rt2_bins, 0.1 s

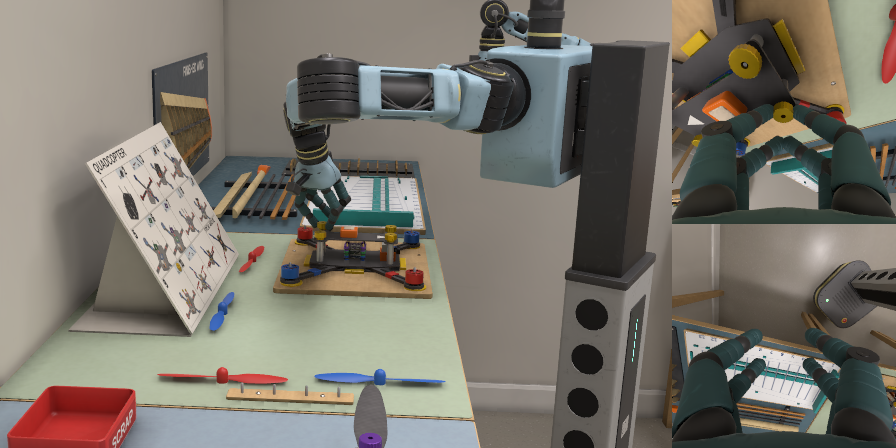R 325 -423 254, 0 0 -100, -70 71 0, 42, tips 19 -29 131, 19 29 131, -19 29 131, -19 -29 131. L 399 175 88, -1 -35 -94, 100 0 -1, 16, tips 18 15 130, 19 -17 131, -19 -6 127, -19 6 127. Base. Camera -486 1550 509, 51 -82 -26, -84 -54 2

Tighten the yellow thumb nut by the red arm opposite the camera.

0 128 128 128 128 128 128 159 128 128 128 128 128 128 128 128 128 128 128 128 125 129 128 128 129 83 252 128 128 128 128 128 128 128 128 128 128 128 128 128 128 128
